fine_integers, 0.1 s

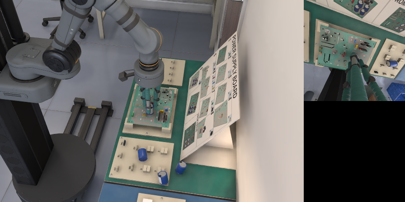R 523 -47 866, 1 1 -100, 86 -51 0, 29. Base. Camera 655 -861 1775, -10 67 -73, 99 15 0
52289,-4661,86590,-27279,-15511,-162,2867,0,0,0

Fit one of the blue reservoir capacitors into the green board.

52296,-4667,86604,-27278,-15517,-163,4385,3,4,1
